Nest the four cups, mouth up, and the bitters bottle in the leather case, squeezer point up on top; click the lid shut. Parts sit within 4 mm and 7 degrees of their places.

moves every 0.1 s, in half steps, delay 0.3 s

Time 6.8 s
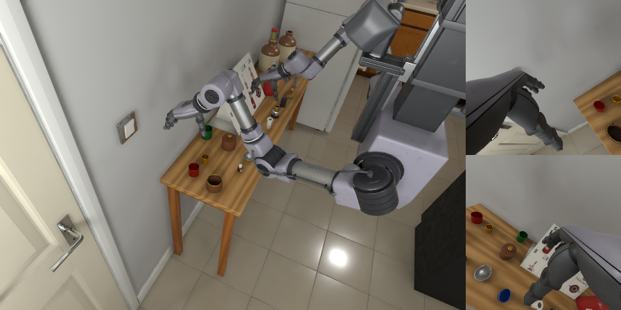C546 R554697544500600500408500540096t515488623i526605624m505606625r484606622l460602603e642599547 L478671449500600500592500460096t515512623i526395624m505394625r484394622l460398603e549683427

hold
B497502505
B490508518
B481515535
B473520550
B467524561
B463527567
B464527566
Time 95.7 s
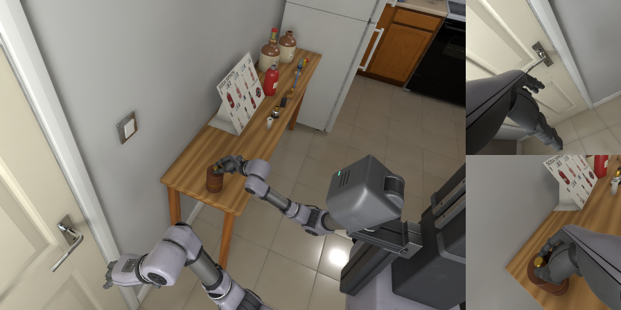C546 R505745469418556493504518598007t515531624i522561625m505545562r488543556l472540551e607757417 L455706335500600500595500468096t515512623i526395624m505394625r484394622l460398603e528719320

R502528499
R503532497t503520493i499481492
R503530497t500525491i498478490
Rt501528490i498476489
R502516495t502530489i498475488
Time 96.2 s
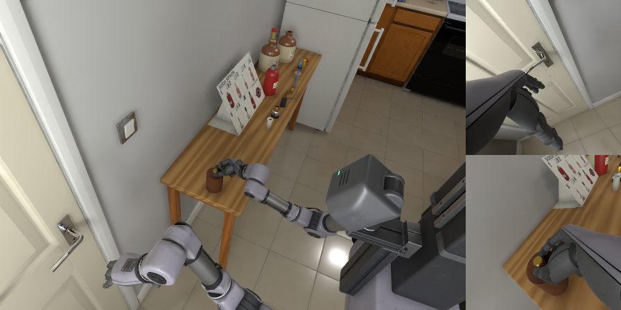C546 R505750469417555494504517598007t517530624i522560625m505545562r488543556l472540551e610758415 L455706336500600500595500468096t515512623i526395624m505394625r484394622l460398603e528719320

R501504497t502530488i498474487
R501496497i498475488
R502492499t503528489i498475488
R500490500t504526491i498476489
Rt504524492i498477490
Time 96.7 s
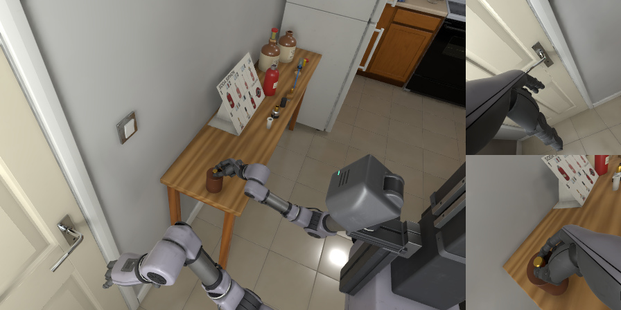C546 R505750469417555493504518598007t515530624i522560625m505545562r488543556l472540551e609758415 L455706335500600500595500468096t515512623i526395624m505394625r484394622l460398603e528719320

Rt505522492i498479490
R500494500t506519494i499480492
Rt506517495i499482493
Rt506515495i499483493
Rt506515496i499484494
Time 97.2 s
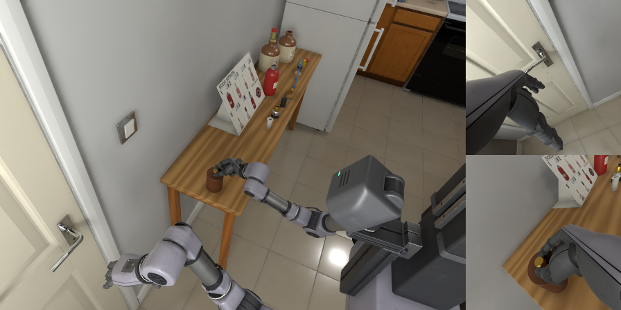C546 R505749469418556493504518598006t513532624i522561625m505545562r488543556l472540551e608758415 L455706335500600500595500468096t515512623i526395624m505394625r484394622l460398603e528719320

Rt505514496
Rt505515496
hold
hold
hold
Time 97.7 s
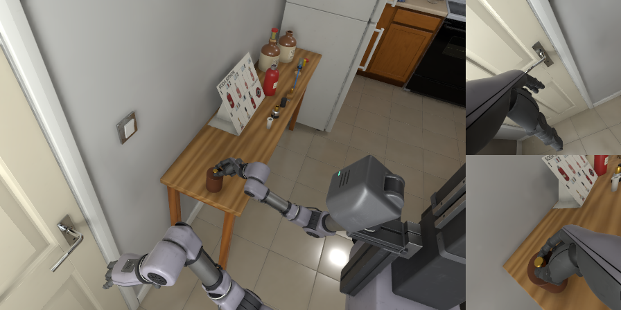C546 R505749469418556493504518598007t514531624i522561626m505545562r488543556l472540551e608758415 L455706335500600500595500468096t515512623i526395624m505394625r484394622l460398603e528719320

R501500502
R501504502t504511497i499488496
Rt502504499i500496499
Rt500499500i500501500
hold
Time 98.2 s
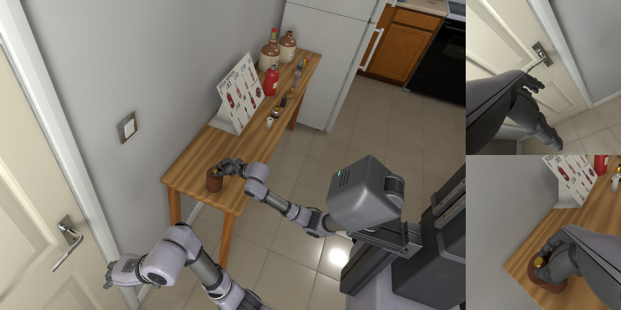C546 R505749469418556493504518598007t514531624i522561626m505545562r488543556l472540551e608758415 L455706335500600500595500468096t515512623i526395624m505394625r484394622l460398603e528719320

R500500500t500499500
Rt500499500i500499499
Rt500497500i500502499
Rt500494500i500506499m500499503r500499503l500499502
Rt500495500i500506500m500499506r500497506l500499504
Ri500504500m500500507r500497506l500499505
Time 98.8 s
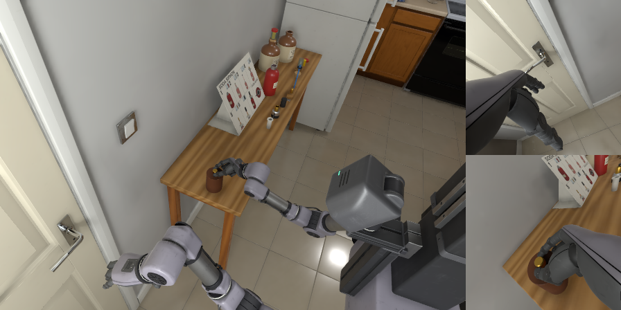C546 R505749469418556493504518598010t514529624i522564626m505545562r488543556l472540551e608758415 L455706335500600500595500468096t515512623i526395624m505394625r484394622l460398603e528719320

R500498500m500500506r500498506l500499505
R500484500t500496500i500504500m500500506r500500505l500499504
R503466501t501493500i501507500l500499503
R517444503r500500502l500499502
R535430504i500503500
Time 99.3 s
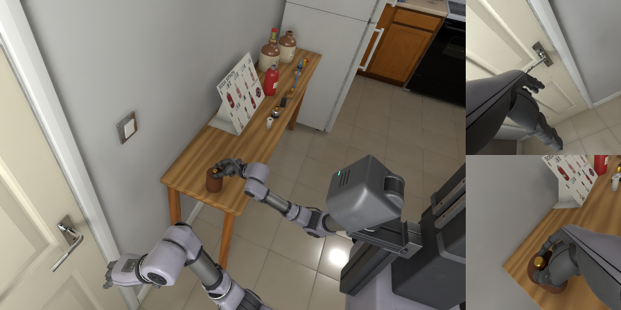C546 R505749469418556493504518598018t514524624i522569625m505544570r489540562l473539556e608758415 L455706335500600500595500468096t515512623i526395624m505394625r484394622l460398603e528719320

R553426506
R562436507
R553452505
R534468502
R516482501
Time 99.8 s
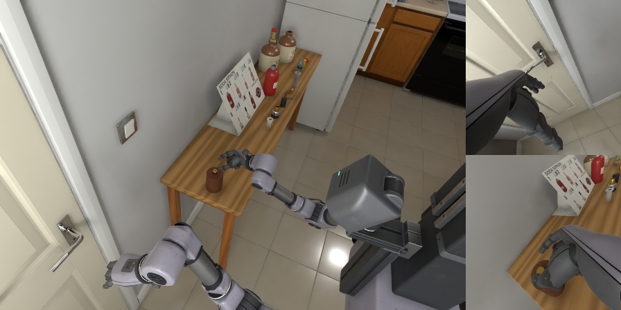C546 R511735469417556494505518598028t515517624i523576625m505544574r489540566l473537559e613753425 L455706335500600500595500468096t515512623i526395624m505394625r484394622l460398603e528719320

hold
R500500500
hold
hold
hold
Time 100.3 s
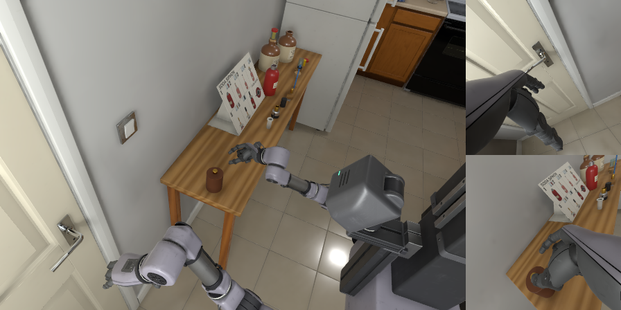C546 R520727470418556493504518598028t515517624i523576625m505544574r489540566l473537559e625744437 L455706335500600500595500468096t515512623i526395624m505394625r484394622l460398603e528719320

hold
hold
hold
hold
hold
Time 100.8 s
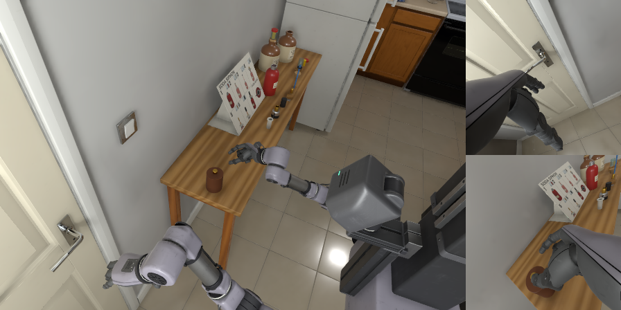C546 R520727470418556493504518598028t515517624i523576625m505544574r489540566l473537559e625744437 L455706335500600500595500468096t515512623i526395624m505394625r484394622l460398603e528719320

hold
hold
hold
hold
hold
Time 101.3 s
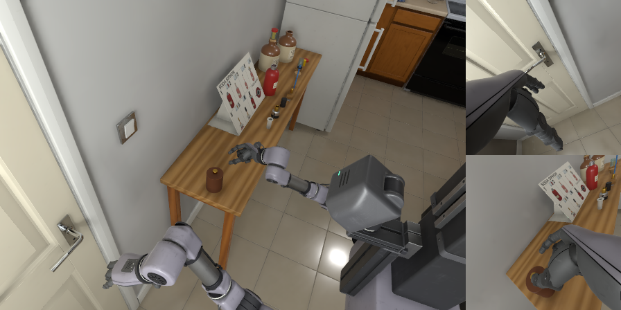C546 R520727470418556493504518598028t515517624i523576625m505544574r489540566l473537559e625744437 L455706335500600500595500468096t515512623i526395624m505394625r484394622l460398603e528719320

done
